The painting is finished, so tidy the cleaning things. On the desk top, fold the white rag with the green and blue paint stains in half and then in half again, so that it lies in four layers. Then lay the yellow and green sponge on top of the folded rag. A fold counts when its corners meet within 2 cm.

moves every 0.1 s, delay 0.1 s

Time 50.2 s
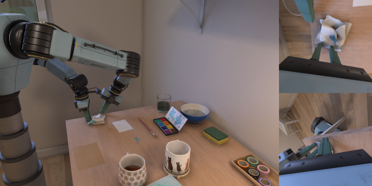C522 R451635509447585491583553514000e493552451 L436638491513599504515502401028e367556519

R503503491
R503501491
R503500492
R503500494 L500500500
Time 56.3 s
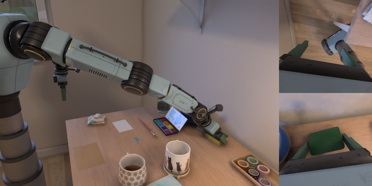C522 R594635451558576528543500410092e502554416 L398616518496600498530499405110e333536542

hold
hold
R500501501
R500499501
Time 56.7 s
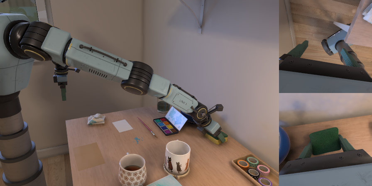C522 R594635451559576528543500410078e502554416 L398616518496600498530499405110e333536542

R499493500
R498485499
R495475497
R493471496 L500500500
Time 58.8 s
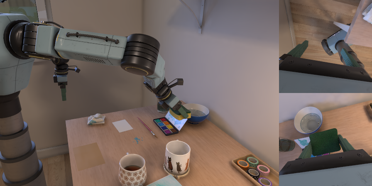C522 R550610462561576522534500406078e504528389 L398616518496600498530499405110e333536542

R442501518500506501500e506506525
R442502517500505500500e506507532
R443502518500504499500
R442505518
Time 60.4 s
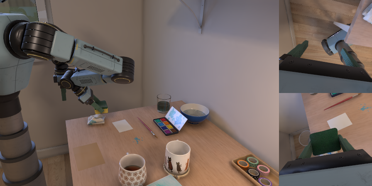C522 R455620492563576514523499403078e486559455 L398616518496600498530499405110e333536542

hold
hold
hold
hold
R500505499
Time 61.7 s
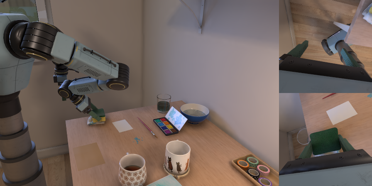C522 R452632492563576514523499403078e481566455 L398616518496600498530499405110e333536542

hold
hold
hold
R501499500501500500532
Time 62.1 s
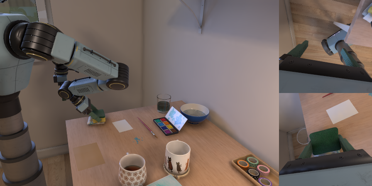C522 R452633492563577514523499403078e481566456 L398616518496600498530499405110e333536542

hold
R500498500
R500494500
R501485500
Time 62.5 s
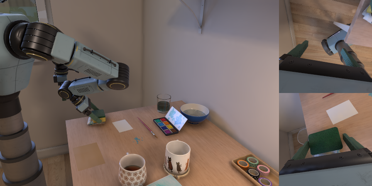C522 R452632492563576515523500403110e482565456 L398616518496600498530499405110e333536542

R502476501499500501500
R510473503498500505500
R519474505497500510500e526473486
R527477507496501514500
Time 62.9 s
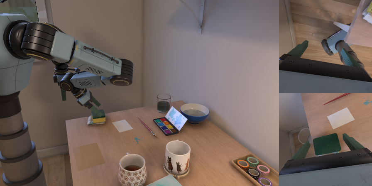C522 R456621493557581513523500403110e489558453 L398616518496600497530499405110e333536542

R530479507496501516500
R525484506497500514500
R518488505498500510500
R509494503
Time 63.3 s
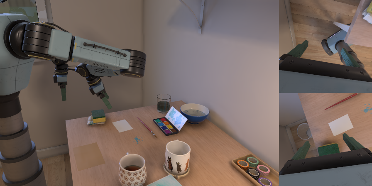C522 R467613496539592509523500403110e499548442 L398616518496600498530499405110e333536542

R503498501
R500500499500500500500
hold
R500501500
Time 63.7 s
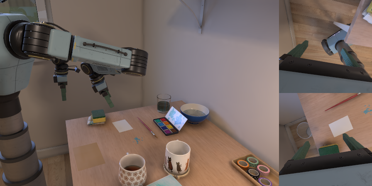C522 R467613496538592509523500403110e499547441 L398616518496600498530499405110e333536542

hold
hold
hold
hold
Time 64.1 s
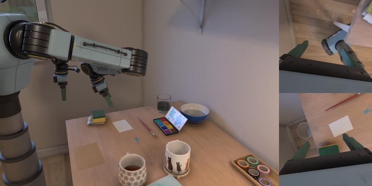C522 R467613496538592509523500403110e499547441 L398616518496600498530499405110e333536542

hold
hold
hold
hold
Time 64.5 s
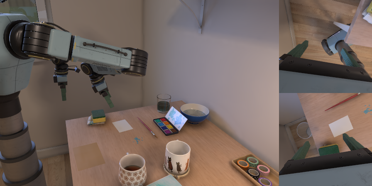C522 R467613496538592509523500403110e499547441 L398616518496600498530499405110e333536542

hold
hold
hold
hold
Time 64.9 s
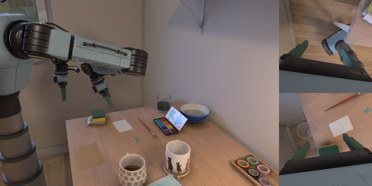C522 R467613496538592509523500403110e499547441 L398616518496600498530499405110e333536542

done
